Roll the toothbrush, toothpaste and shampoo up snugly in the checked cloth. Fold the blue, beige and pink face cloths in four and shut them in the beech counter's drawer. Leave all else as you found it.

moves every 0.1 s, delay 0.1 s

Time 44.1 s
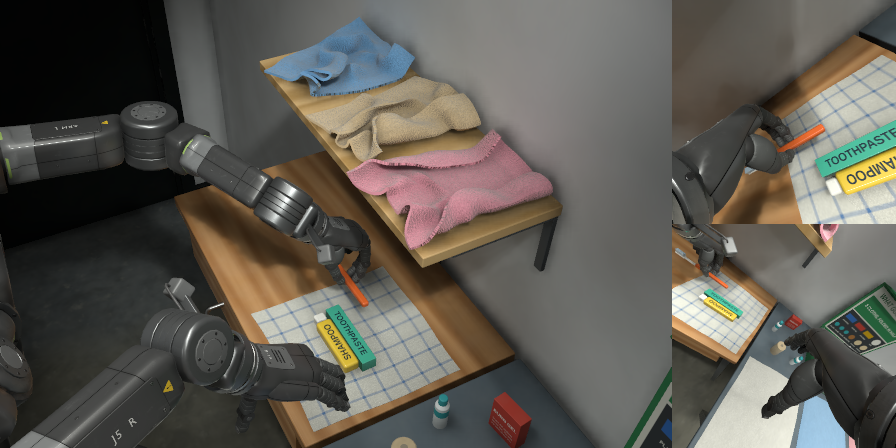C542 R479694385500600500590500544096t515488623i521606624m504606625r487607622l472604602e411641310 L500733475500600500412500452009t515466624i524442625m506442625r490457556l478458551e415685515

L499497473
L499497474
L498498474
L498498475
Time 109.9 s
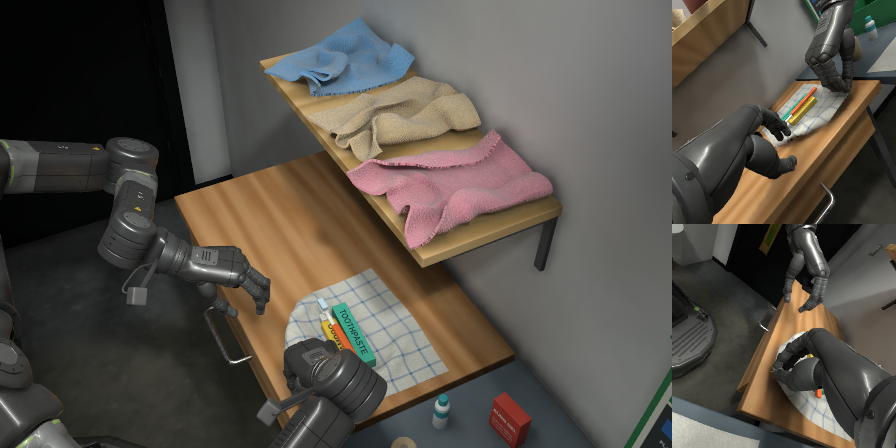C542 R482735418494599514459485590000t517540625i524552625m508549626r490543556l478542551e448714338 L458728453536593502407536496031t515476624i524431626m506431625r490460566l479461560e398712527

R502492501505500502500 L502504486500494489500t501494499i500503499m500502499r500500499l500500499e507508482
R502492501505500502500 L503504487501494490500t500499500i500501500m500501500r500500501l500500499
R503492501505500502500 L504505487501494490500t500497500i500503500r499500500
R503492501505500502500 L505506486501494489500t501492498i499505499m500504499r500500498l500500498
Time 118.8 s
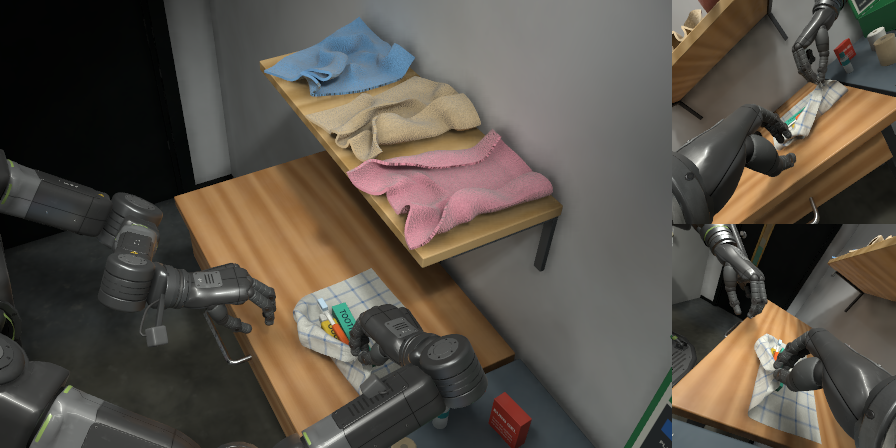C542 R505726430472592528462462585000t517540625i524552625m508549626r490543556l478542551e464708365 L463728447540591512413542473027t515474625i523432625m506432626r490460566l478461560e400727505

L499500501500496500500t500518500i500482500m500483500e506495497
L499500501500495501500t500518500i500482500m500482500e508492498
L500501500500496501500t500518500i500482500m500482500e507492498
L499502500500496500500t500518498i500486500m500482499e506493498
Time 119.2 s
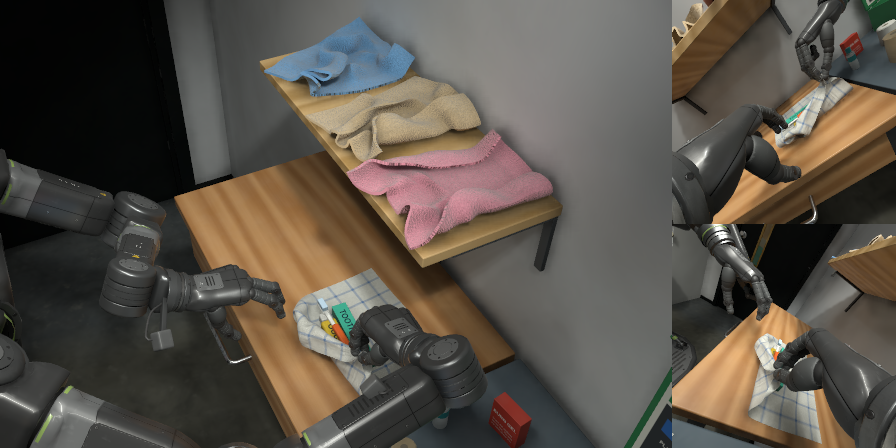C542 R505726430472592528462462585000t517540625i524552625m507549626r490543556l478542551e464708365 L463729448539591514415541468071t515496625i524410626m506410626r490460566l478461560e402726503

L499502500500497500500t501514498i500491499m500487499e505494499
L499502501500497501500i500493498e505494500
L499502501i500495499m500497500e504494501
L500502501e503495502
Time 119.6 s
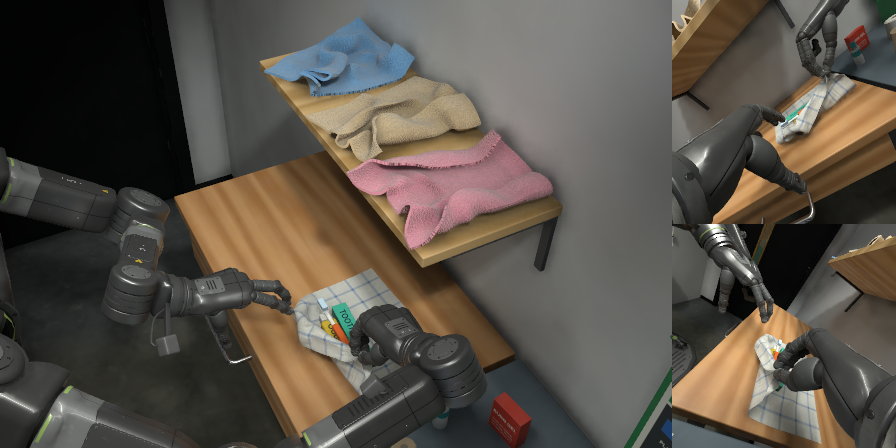C542 R505726430472592528462462585000t517540625i524552625m508549626r490543556l478542551e464708365 L463730448537591516416541464096t515512623i524396624m507395625r490460566l478461560e404723503

L500503501
L499504500e497505498
L499504500e496507497
L499504500e497505499
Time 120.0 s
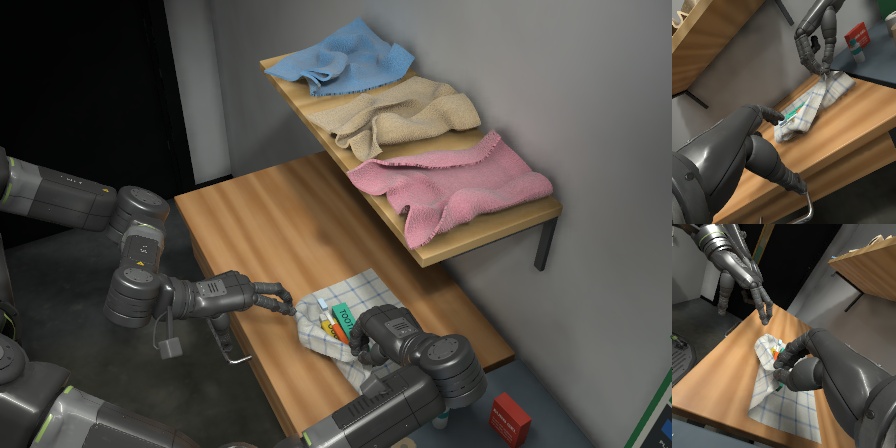C542 R505726430472592528462462585000t517540625i524552625m508549626r490543556l478542551e464708365 L463732448537591516416541464096t515513623i524394624m507394625r490460566l478461560e404723504

L499505501e498502500
L499506501
L499506501
L499507500
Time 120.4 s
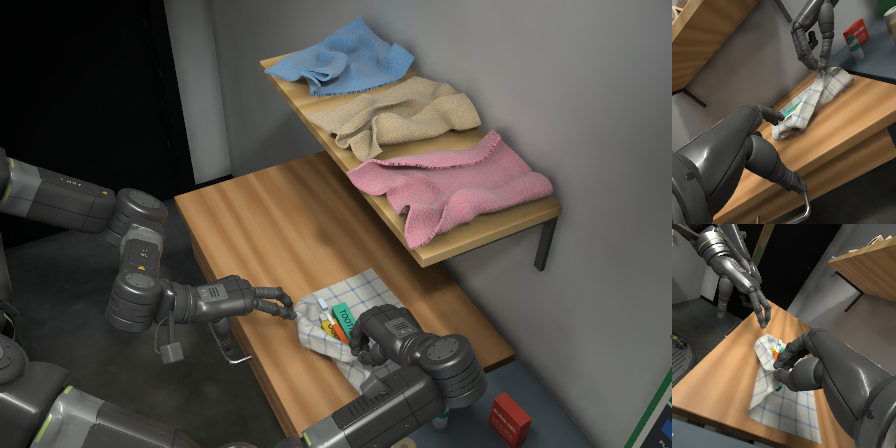C542 R505726429472592528462462585000t517540625i524552625m508549626r490543556l478542551e464708365 L463735448537591516416541464096t515513623i524394624m507394625r490460566l478461560e403724504

L499507500
L499508500
L499508501
L499509501
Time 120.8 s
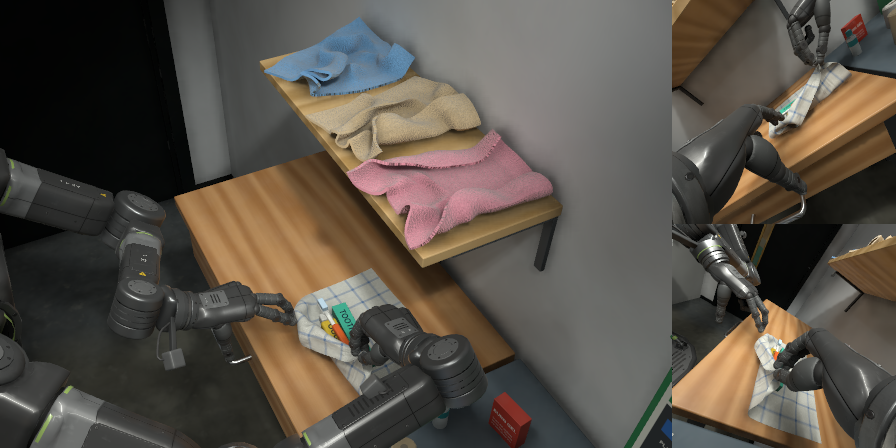C542 R505726430472592528462462585000t517540625i524552625m508549626r490543556l478542551e464708365 L463739448537591516416541464096t515513623i524394624m507394625r490460566l478461560e402726504

L499509501
L499509500
L499508500
L499506501
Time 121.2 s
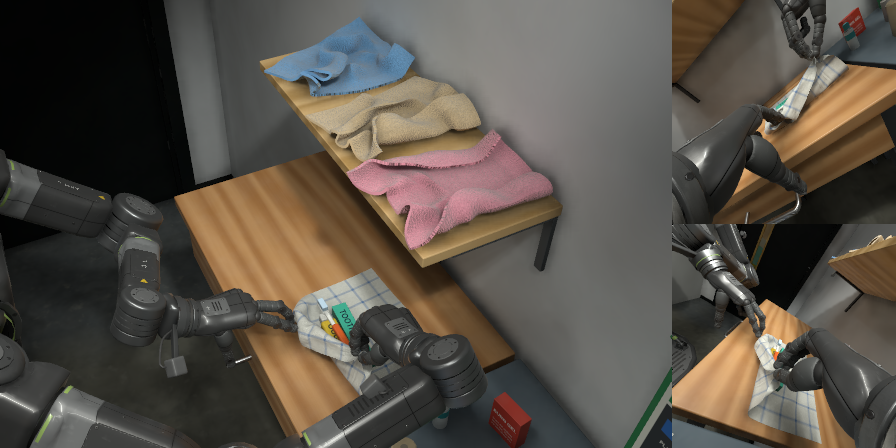C542 R505726430472592528462462585000t517540625i524552625m508549626r490543556l478542551e464708365 L463743448537591516416541464096t515513623i524394624m507394625r490460566l478461560e400728504

L499504501
L499503500
L499501500
hold
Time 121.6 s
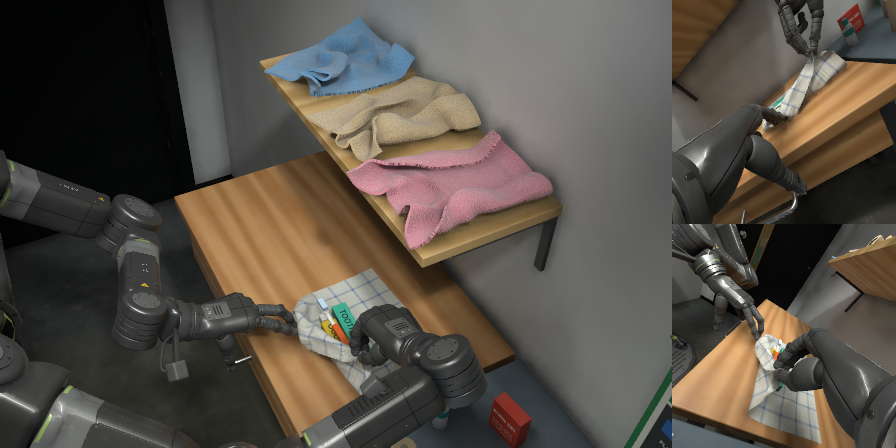C542 R505726430472592528462462585000t517540625i524552625m508549626r490543556l478542551e464708365 L463745448537591516416541464096t515513623i524394624m507394625r490460566l478461560e399729504

hold
L499499500500498500500
L500500500500497499500
L500501498500496499500
L501501498500495500500e504499491
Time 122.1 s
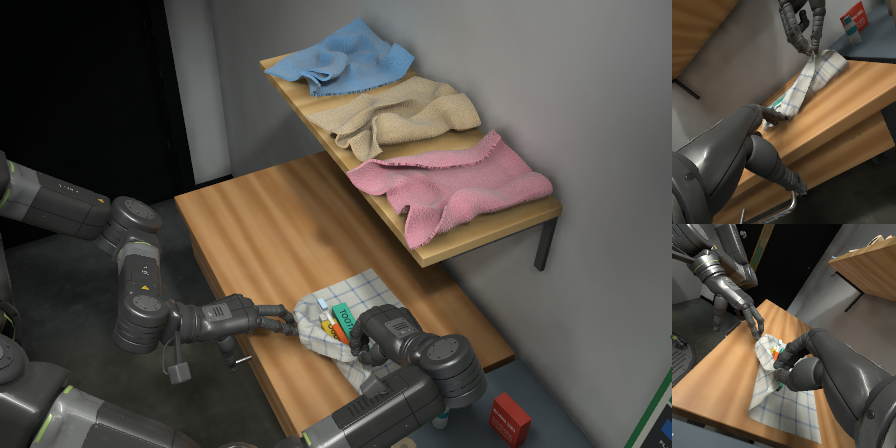C542 R505726430472592528462462585000t517540625i524552625m508549626r490543556l478542551e464708365 L464745448537591517417541462096t515513623i524394624m507394625r490460566l478461560e399729503

L503501499499494500500e505498490
L505501500499495500500
L508501502500497500500
L511500504
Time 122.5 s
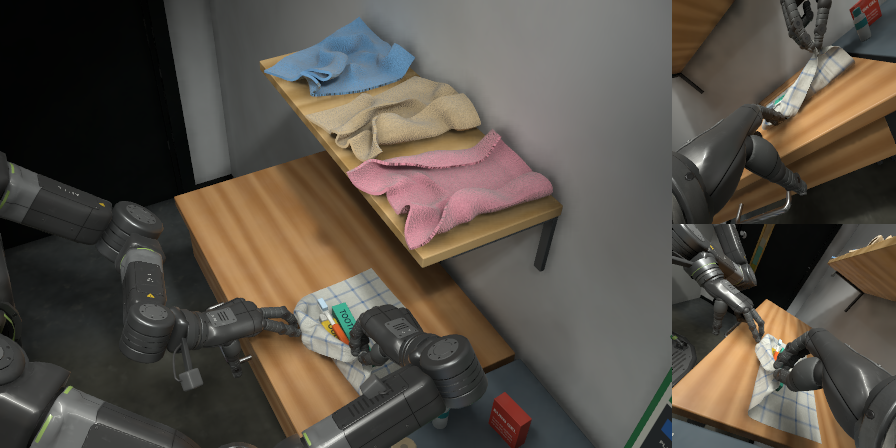C542 R505726429472592528462462585000t517540625i524552625m507549626r490543556l478542551e464708365 L466746447535591519420540455096t515513623i524394624m507394625r490460566l478461560e401729500

L510501505e504495503
L507502505e504493505
L504503503e504493504
L502502502e504494503
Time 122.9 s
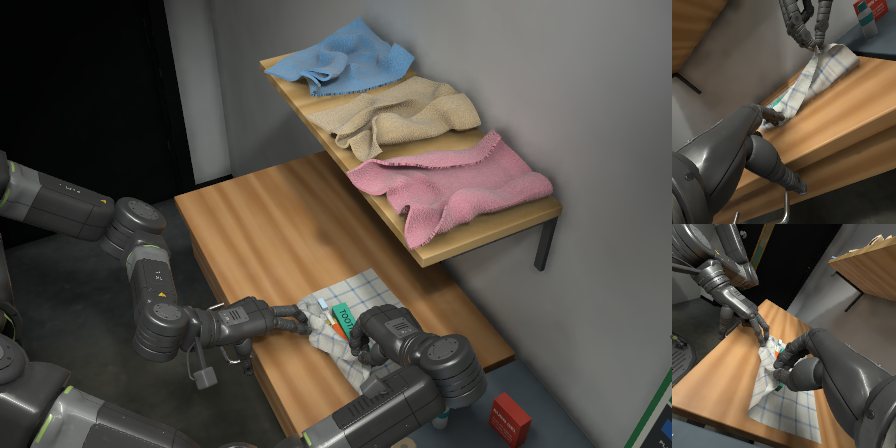C542 R505726430472592528462462585000t517540625i524552625m508549626r490543556l478542551e464708365 L470748449535591520420541455096t515513623i524394624m507394625r490460566l478461560e402727500

L500502501e503497502
hold
hold
hold
hold
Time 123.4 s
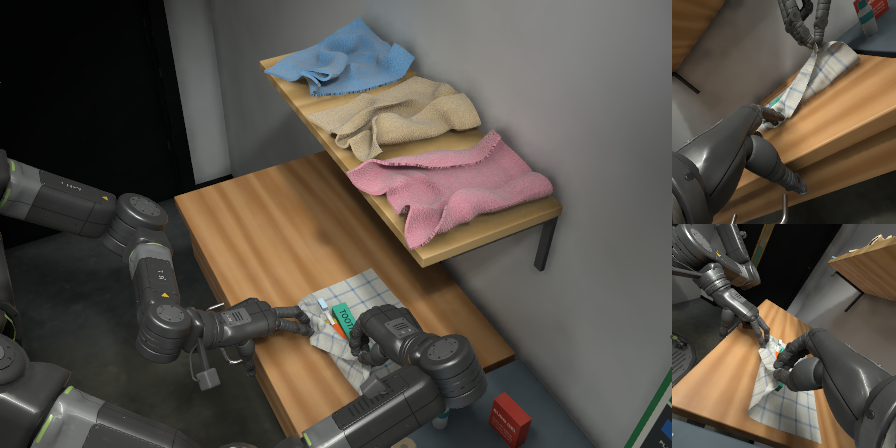C542 R505726430472592528462462585000t517540625i524552625m508549626r490543556l478542551e464708365 L470749449535591520420541455096t515513623i524394624m507394625r490460566l478461560e403726501

hold
L499500500
L499501500
L499501500
L499501501
L499501501
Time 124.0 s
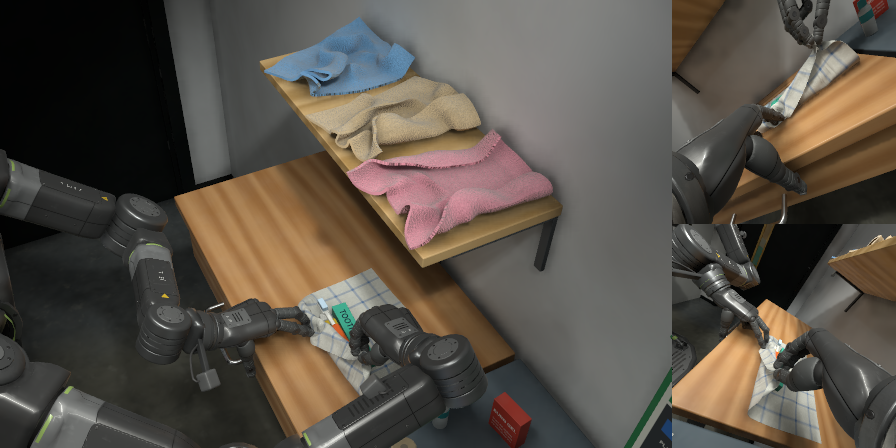C542 R505726430472592528462462585000t517540625i524552625m508549626r490543556l478542551e464708365 L470749449536591520420541455096t515513623i524394624m506393625r490460566l478461560e403726501

hold
hold
L499501500
hold
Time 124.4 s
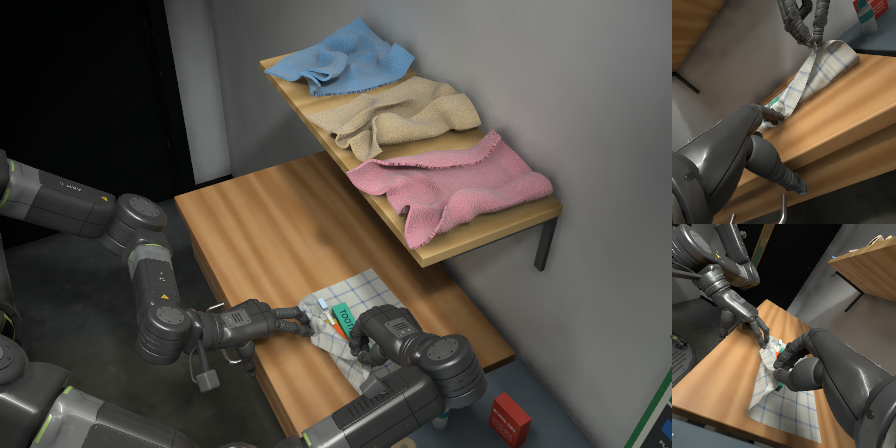C542 R505726429472592528462462585000t517540625i524552625m508549626r490543556l478542551e464708365 L470749449536591520421541455096t515513623i524393624m507393625r490460566l478461560e403726501

hold
L498500501i500502501m500502501
L497500501499501500500
L496501501499503501500
L493501502500505501500m499503501
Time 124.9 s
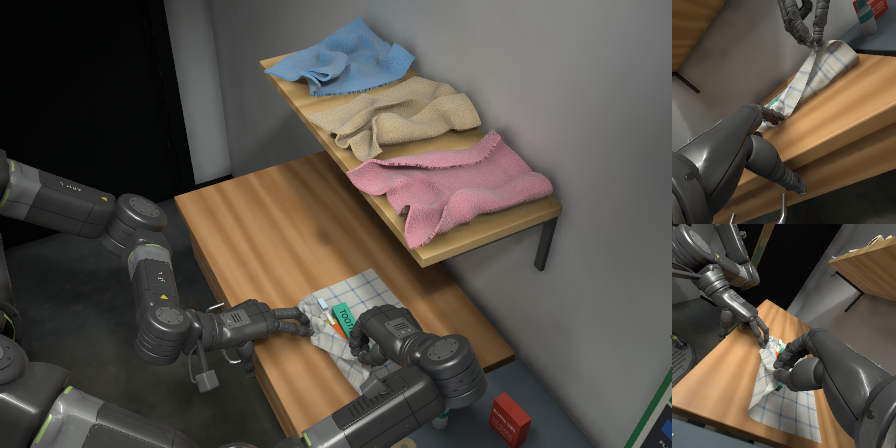C542 R505726429472592528462462585000t517540625i524552625m508549626r490543556l478542551e464708365 L470749449537591520421542456096t515513623i524394624m507392625r490460566l478461560e403726502

L490500503500507501500
L488500504500510501500i500502501
L487500506499512501500m500504501
L486501507499512501500
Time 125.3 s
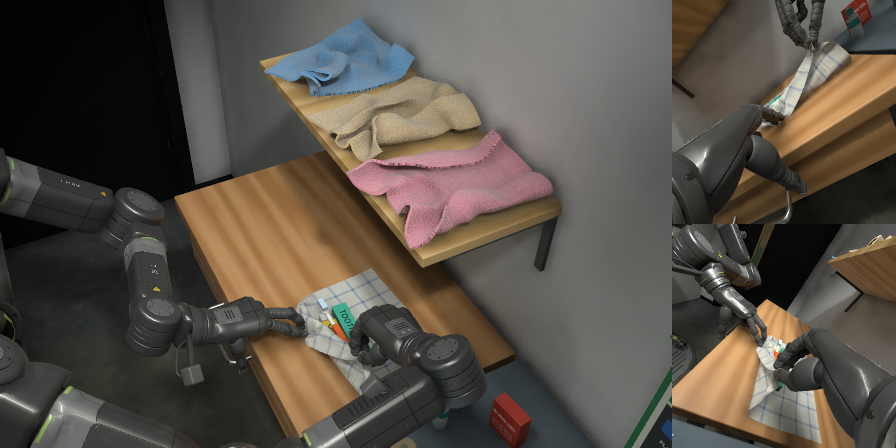C542 R505726430472592528462462585000t517540625i524552625m508549626r490543556l478542551e464708365 L467749450538591516416541464096t516513623i524394624m506392625r490460566l478461560e400726507

L486501507500512501500
L487501508500513501500
L488501509500513501500m500505500
L488501509500512501500
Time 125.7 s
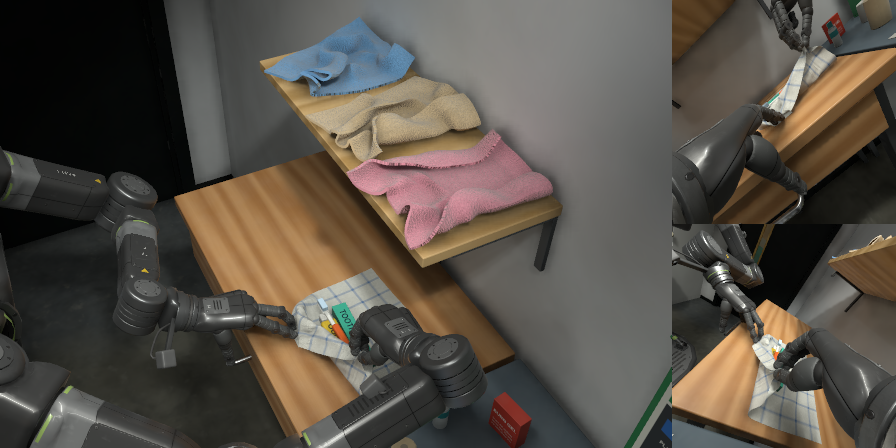C542 R505726430472592528462462585000t517540625i524552625m508549626r490543556l478542551e464708365 L462749452540591509411541480096t516513623i524394624m506392625r490460566l478461560e395725518

L489501510500512501500
L490501510499513501500m500504501
L490501511499513501500
L490501511500513501500
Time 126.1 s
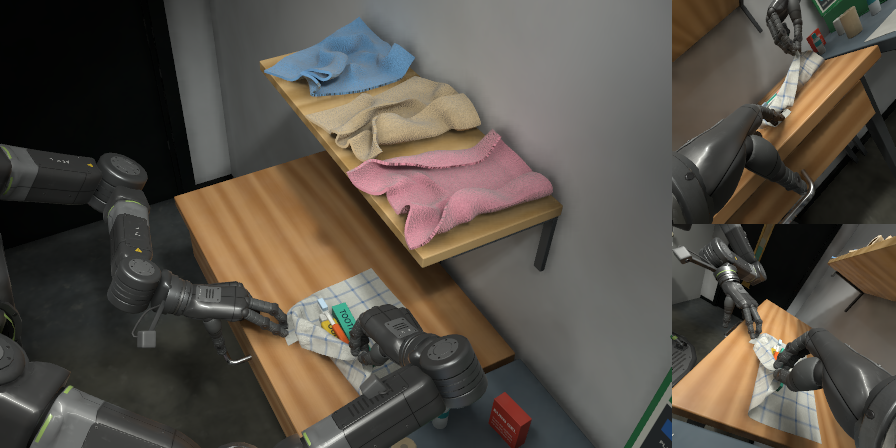C542 R505726430472592528462462585000t517540625i524552625m508549626r490543556l478542551e464708365 L458749456541591502409541496096t516513623i524394624m506394625r490460566l478461560e389723529

L491501511500512501500
L492501510500511501500
L494501508500509501500
L495501506500506501500
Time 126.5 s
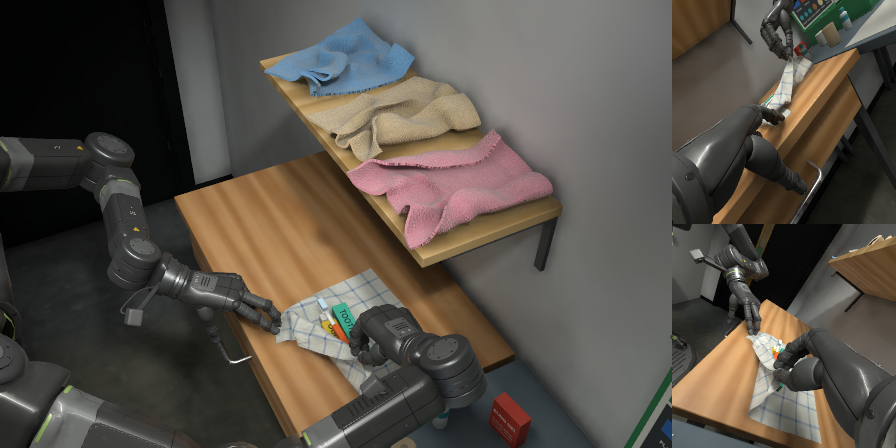C542 R505726430472592528462462585000t517540625i524552625m508549626r490543556l478542551e464708365 L455749460541591494410541512096t516513623i524394624m506393625r490460566l478461560e382718539

L496501504500504501500
hold
hold
hold
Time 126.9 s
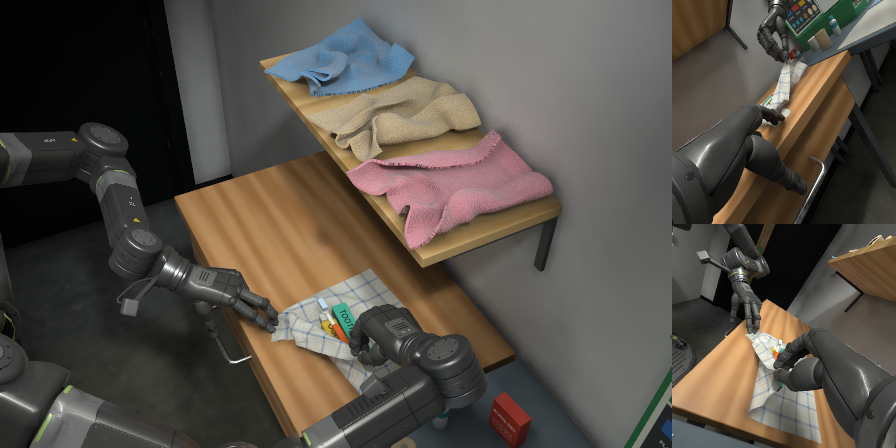C542 R505726430472592528462462585000t517540625i524552625m508549626r490543556l478542551e464708365 L454749461540591492411541518096t516513623i524394624m506393625r490460566l478461560e379716542

Lm500505501
L498501502500501501500
L498501503500502501500
L497501505500503502500
L496500508500505502500
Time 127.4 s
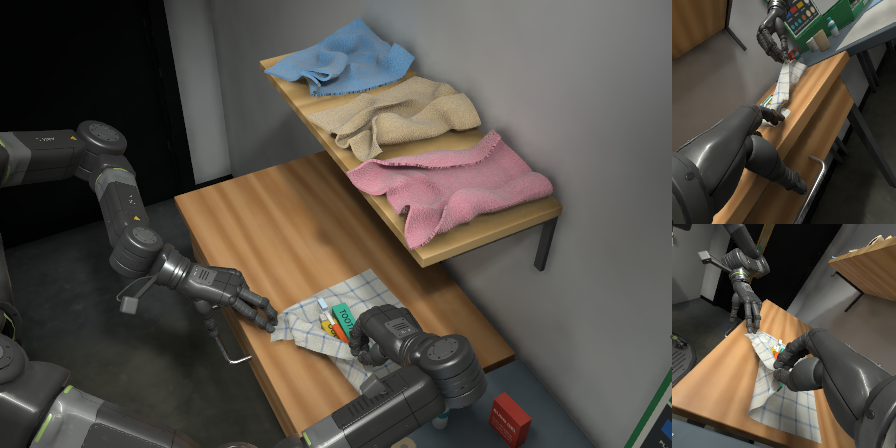C542 R505726429472592528462462585000t517540625i524552625m508549626r490543556l478542551e464708365 L454749462540591491411541520096t516513623i524394624m506393625r490460566l478461560e379715543

L494500511501508503500m499505502
L493500513501510503500
L493500515501512503500
L494500515501512504500
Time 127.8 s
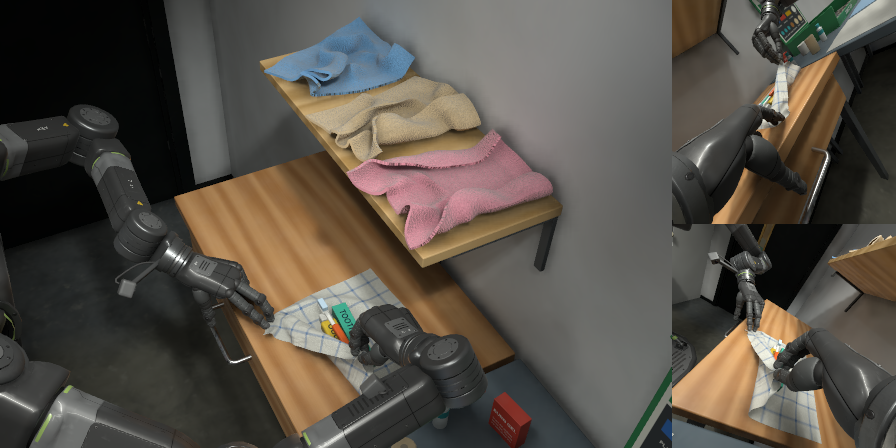C542 R505726430472592528462462585000t517540625i524552625m508549626r490543556l478542551e464708365 L451749466536592487413538532096t516513623i524395624m506393626r490460566l478461560e375709548

L495500514501511504500
R499499500 L496501512501509503500m500506501
L496501510501507502500
L497501507500505502500m500507500
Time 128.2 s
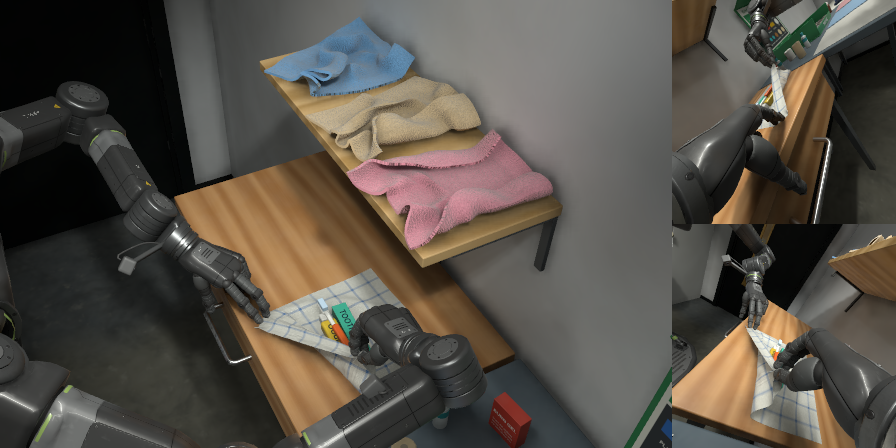C542 R505726430472592528462462585000t517540625i524552625m508549627r490543556l478542551e464708365 L450748471531594483418535545096t516513623i524395624m506391626r490460566l478461560e371700554

R499498500500500500500 L498500505i500500499m499508500
Li500499500
L498501501m499507501
hold
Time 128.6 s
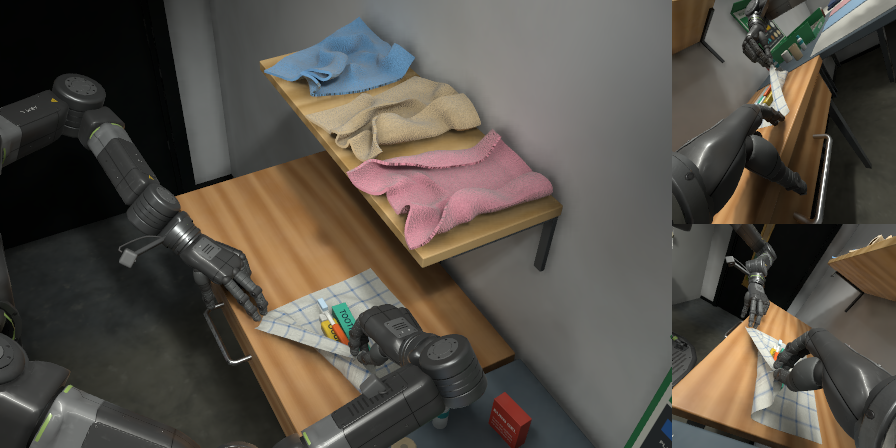C542 R505726430472592528462462585000t517540625i524552625m508549627r490543556l478542551e464708365 L449748472530594482419535548096t516513623i524394624m506394625r490460566l478461560e370697555

hold
Lm500507501
R499498499
R497497498501501499500 L499501501
R495496497501501497500
R493495496502502494500 L499501501501500501500
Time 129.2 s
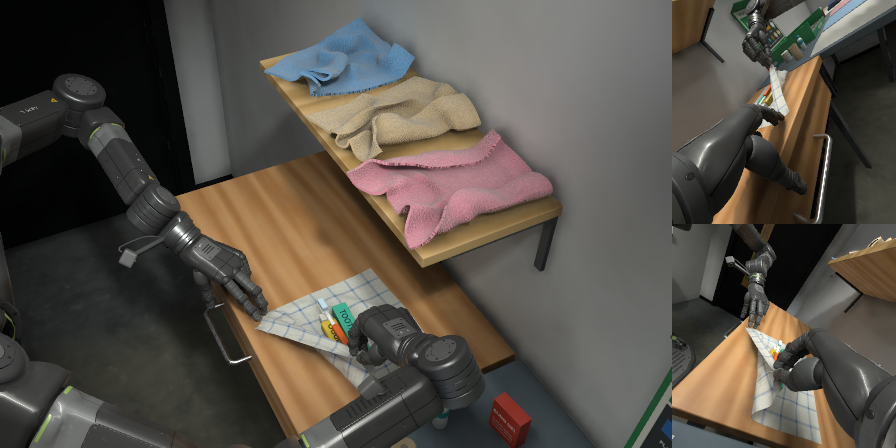C542 R504726429473592529462462585000t517540625i524552625m508549627r490543556l478542551e463708364 L449748472530594482419535548096t516513623i524394624m506394625r490460566l478461560e370697555

R491495496502503493500 Lm500507502
R488495494501503493500
R485496493500502494500
R484498493499501496500e491501480
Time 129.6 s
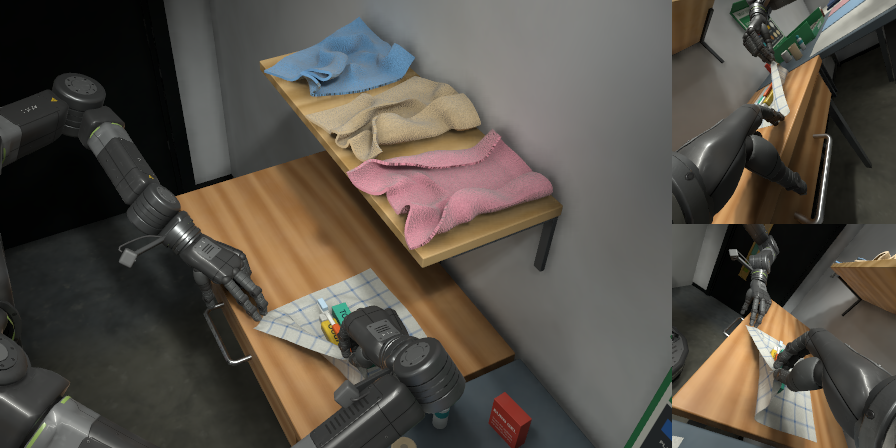C542 R500724427484594531462465585000t517540625i524552625m508549626r490543556l478542551e460711357 L450748472530594482419535548096t516513623i524394624m506394625r490460566l478461560e370696555

R484500493497500497500 Lm500506501
R483502493495500498500
R482505493495500498500
R482506493495500497500
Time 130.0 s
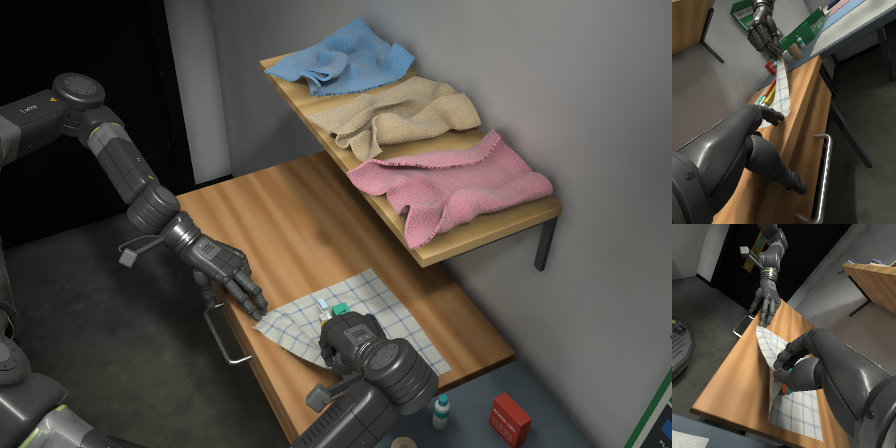C542 R494725424488596526461471587000t517540625i524552625m507549626r490543556l478542551e456712349 L450748472530594482419535548096t516513623i524394624m506394626r490460566l478461560e370696555

R483507493494500497500
R484508494494500498500
R485510495495500498500
R486512495495500498500 Lm500505501
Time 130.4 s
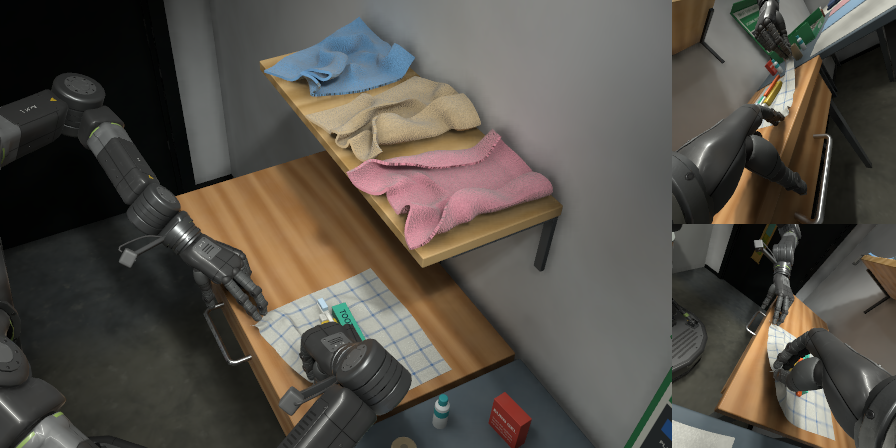C542 R487729421492598519460480589000t517540625i524552625m507549626r490543556l478542551e452712343 L450748472530594482419535548096t516513623i524394624m506394626r490460566l478461560e370696555

R488514495494500498500
R489515497494500498500
R492514498494500497500
R494512498495500497500 Lm500505500
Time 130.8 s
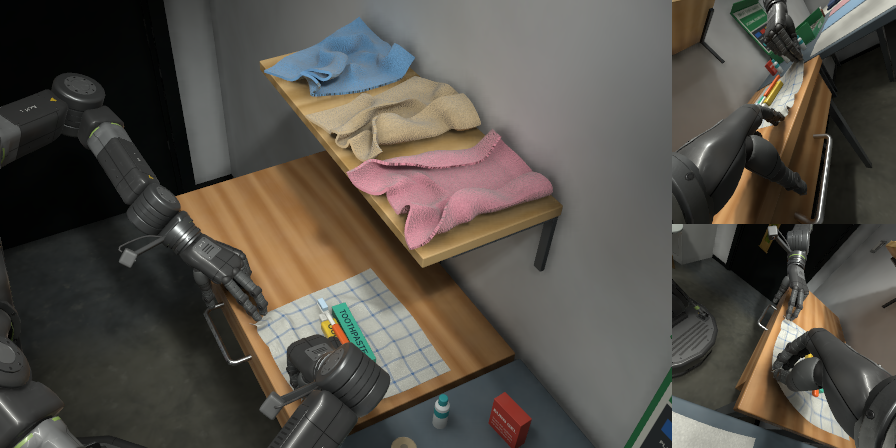C542 R483735419495599510459489591000t517540625i524552625m508549627r490543556l478542551e450713339 L450748472530594482419535548096t516513623i524394624m507394626r490460566l478461560e370696555

R496509499496500498500
R497506500
R498503501499500499500
Lm499505501
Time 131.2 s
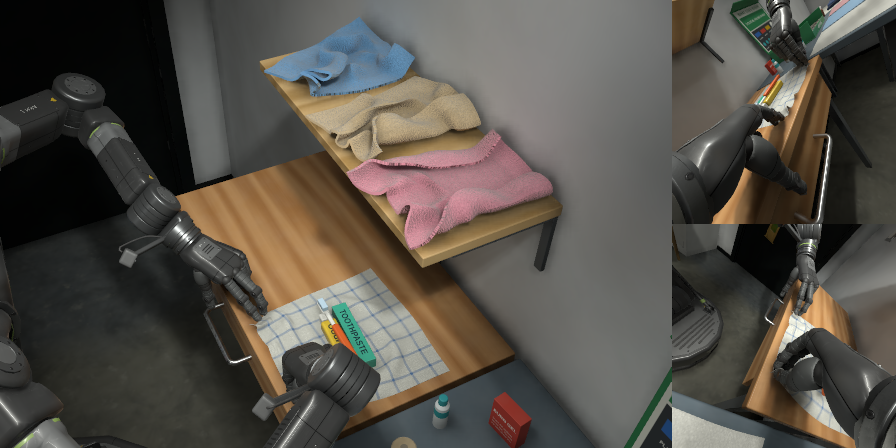C542 R481739418497600505459494591000t517540625i524552625m508549627r490543556l478542551e449713338 L450748472530594482419535548096t516513623i524394624m507394625r490460566l478461560e370696555

hold
R499499500
hold
L499497500500500500500t499494501i500509501m500508500
L499494500500500501500t499489501i500514501m500513500
L499492500t500487501i500514500m500513500
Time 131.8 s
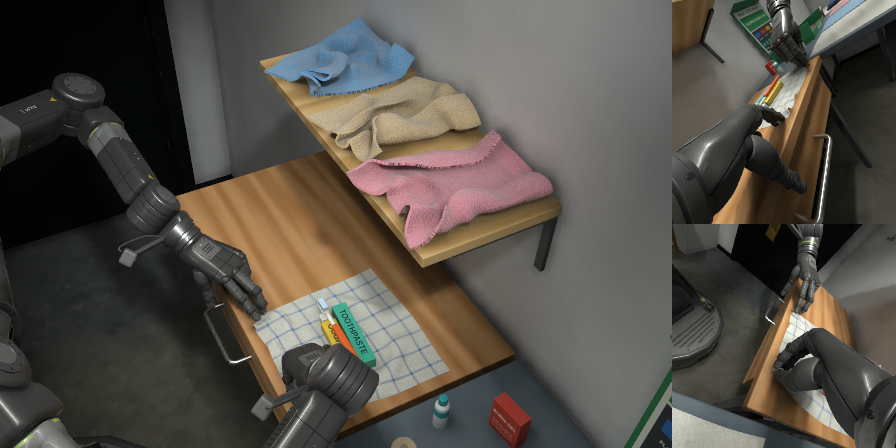C542 R481740418498600505459495591000t517540625i524552625m508549627r490543556l478542551e449713338 L449748472530594482419535548096t515510623i524399625m506398625r490460566l478461560e370696555

L499492500t500489501i500505500m500506501
L499494499500498499500i500503500m500505500
L500496497500495498500m500503500
L502497493499492497500t500506499i500503500m500501500
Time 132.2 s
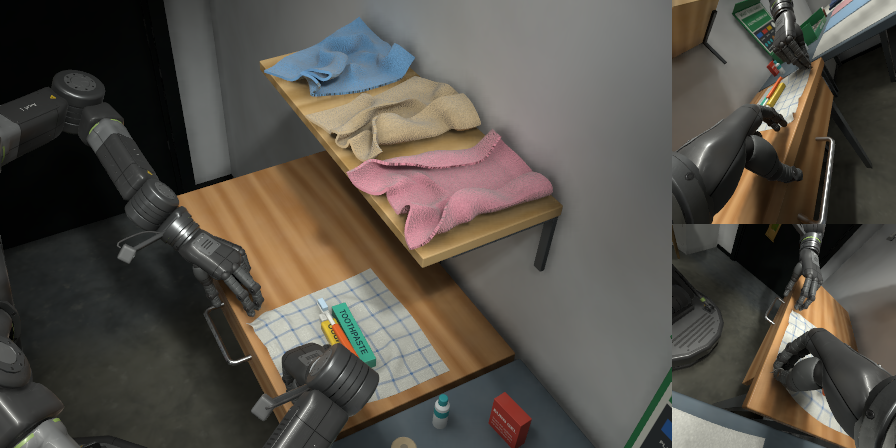C542 R481740418498600505459495591000t517540625i524552625m508549627r490543556l478542551e449713338 L450745472530594483418535546072t515496626i524409625m506409625r490460566l478461560e371695556

L503498491498489495500t500499500i500505500m500505500r500500499l501500499
L504499490498486494500t500498499i500501500m500501500r500501500l501500500
L504499489499485493500t500495500i500502500m500503500r500500499l500500499
L505499487499484492500t500502499i500498500m500498500r500500501l500500501
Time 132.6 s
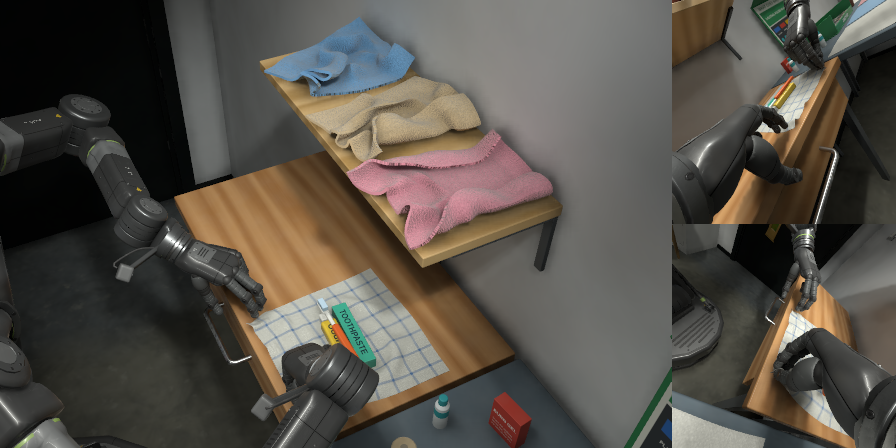C542 R481740418498600505459495591000t517540625i524552625m508549627r490543556l478542551e449713338 L452745468539591487414541531069t515496625i524413625m506412625r490460566l479461559e371705552

L505499486498483492500t501500500i500499500m500499500e512534474
L505499487498482493500t500500499i500498500e514531472
L505499488499483493500t500499500e513529470
L505500489500484493500e512527469
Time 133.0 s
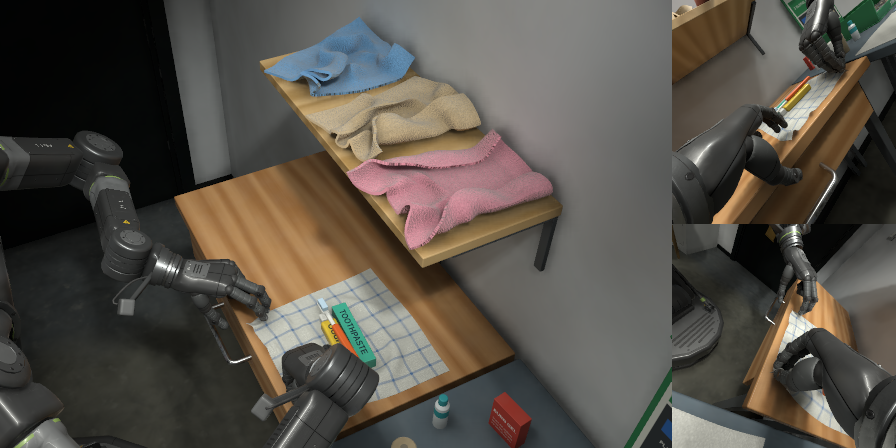C542 R481740418498600505459495591000t517540625i524552625m508549627r490543556l478542551e449713338 L455744463551586496414551508070t515496624i524411625m506411625r490460566l479461560e376720541

L504500490500484494500e512524468
L504501490501484494500e513522467
L505502490501483494500e514520464
L505503491501484495500
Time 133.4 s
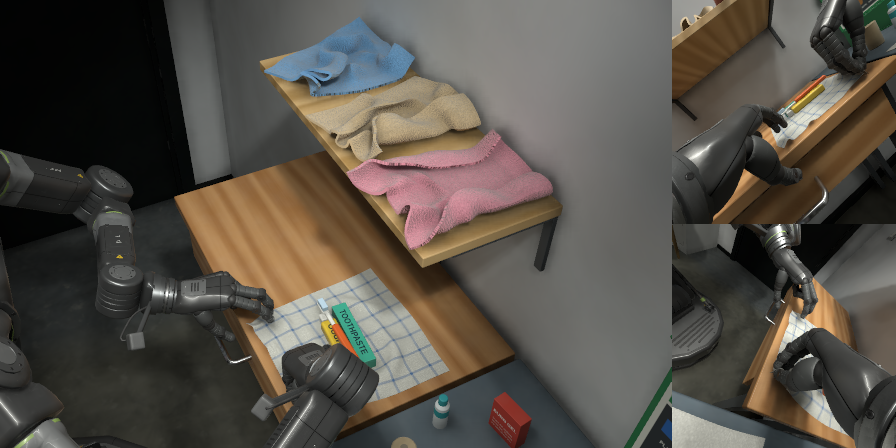C542 R481740418498600505459495591000t517540625i524552625m508549627r490543556l478542551e449713338 L457745459558581509420559488070t515496624i524411625m506411625r490460567l479461560e381730527

L505504492501485496500
L503506494502489497500
L501506497501494498500
L500506500
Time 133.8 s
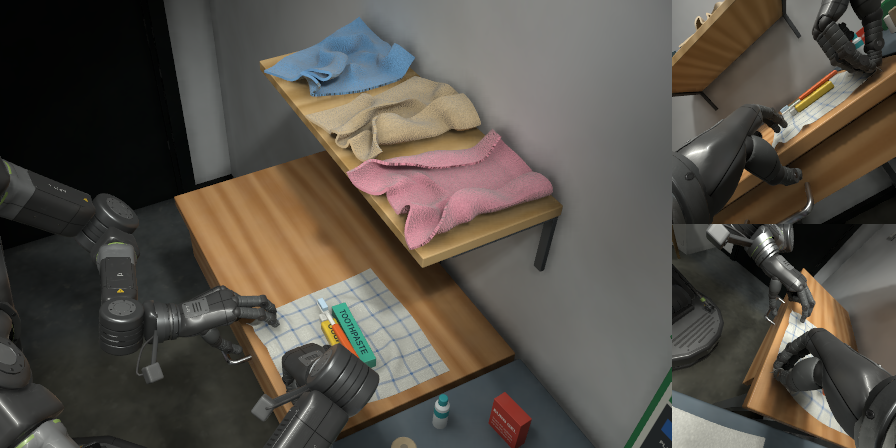C542 R481740418498600505459495591000t517540625i524552625m508549627r490543556l478542551e449713338 L460747456559578522427563474070t515496624i524411625m506411625r490460567l479461560e385737514

L499507500
L499506500
L499503500
hold
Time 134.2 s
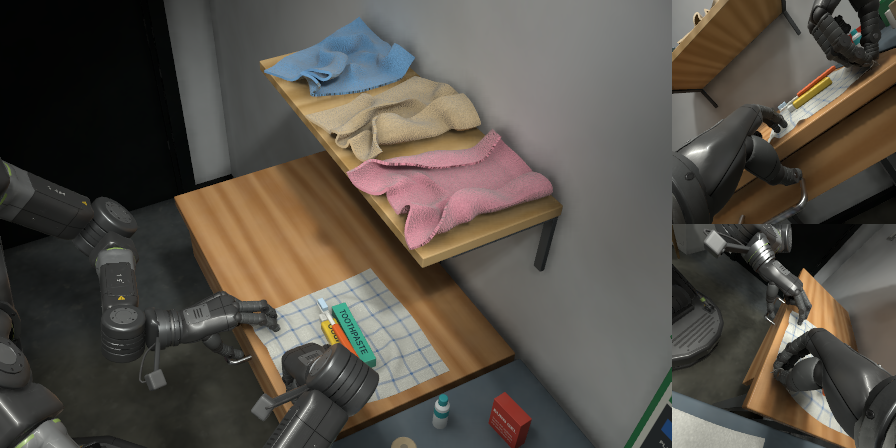C542 R481740418498600505459495591000t517540625i524552625m508549627r490543556l478542551e449713338 L460750456559577522427563474070t515496624i524411625m506411625r490460567l479461560e384738513

L499500501500499500500
hold
L499500500500500500500m501500500
hold
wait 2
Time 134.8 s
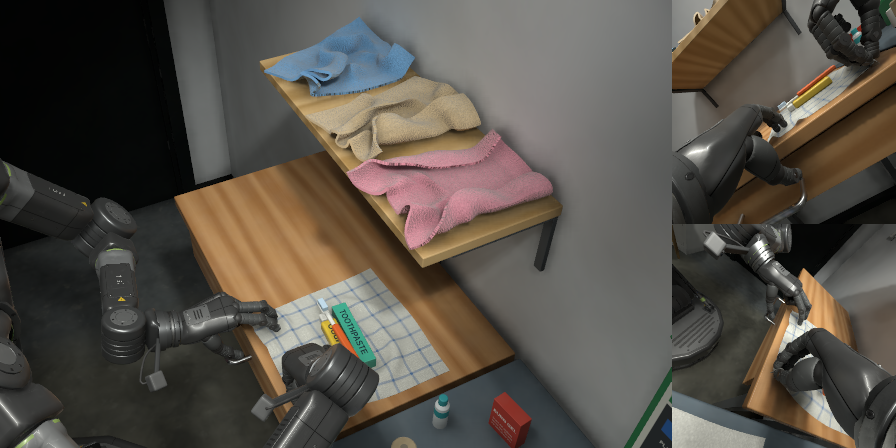C542 R481740418498600505459495591000t517540625i524552625m508549627r490543556l478542551e449713338 L460750456559577522428564473072t515496624i524409626m507410625r490460567l479461560e384738512

Li500501501
L499500501i500502501m500501501
L499501501
Lm499501501
Li500503500
Lm499502500
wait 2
R498499500 L498500500i500504500m500503500
R497499499 L497500500
R495499499 L496501499
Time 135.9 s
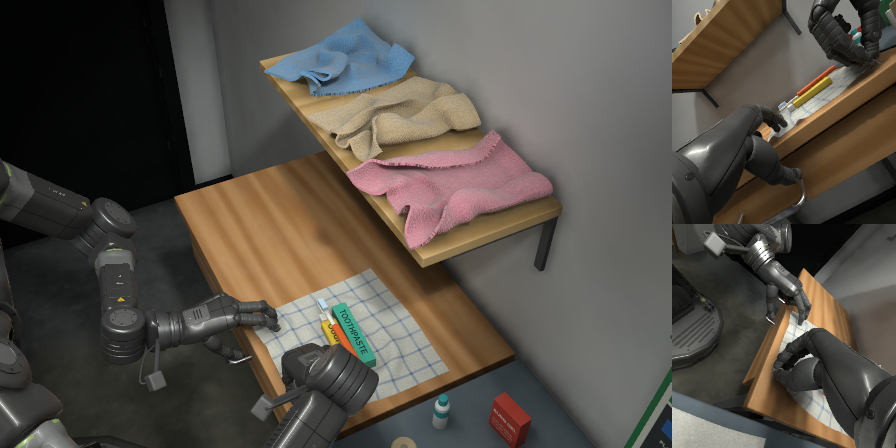C542 R481740418498600505459495591000t517540625i524552625m508549627r490543556l478542551e449713338 L459750456560577522428564473071t515496624i524410626m506410626r490460567l479461560e384738512

R494499498 L494501498
R493499497 L492501497i500504500m500503499
R492499496 L491500496
R491500496 L491500496
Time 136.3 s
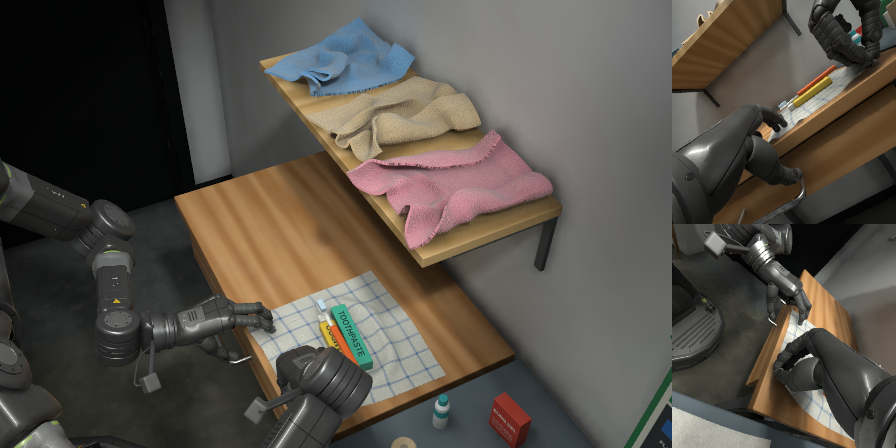C542 R479740417498600505459495591000t517540625i524552625m508549627r490543556l478542551e447713337 L457750455560577522428564473071t515496624i524410625m506410625r490460567l479461560e383739512

R491500496 L491501496m500503500
R491499497 L491501496
R491499497 L490501496
R491500497 L490501496i500504500
